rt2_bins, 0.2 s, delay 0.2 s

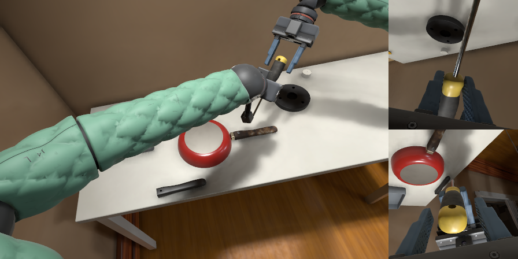R 759 -139 272, -31 65 -70, -91 -42 0, 58. L 737 -92 229, 33 -69 -64, 91 43 0, 27. Base. Camera 371 284 716, 56 -19 -81, -44 -89 -10

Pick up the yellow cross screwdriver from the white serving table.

0 126 131 125 128 128 128 121 128 128 128 128 128 128 255 128 128 128
